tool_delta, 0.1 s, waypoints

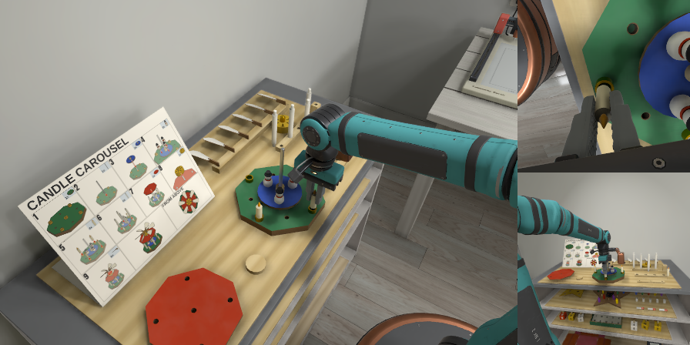R 145 748 679, 0 100 0, -83 0 55, 14. Base. Camera 834, 0 70 72, 100 0 0

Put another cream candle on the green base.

R500500502499500500486 B499499500
